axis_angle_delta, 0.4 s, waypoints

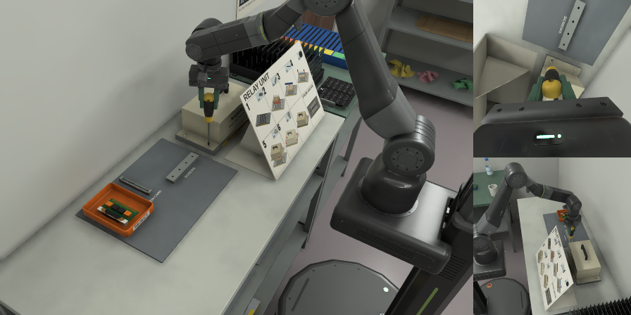R 632 22 195, 0 0 -100, 90 43 0, 31. Base. Camera 74 901 934, 34 -66 -68, -87 -50 5

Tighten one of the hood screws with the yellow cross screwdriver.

position: 0.0 0.0 -0.4; rotation: 0.00 -0.08 -1.00 0.3; gripper: 2.2
base: 0.0 0.0 0.0
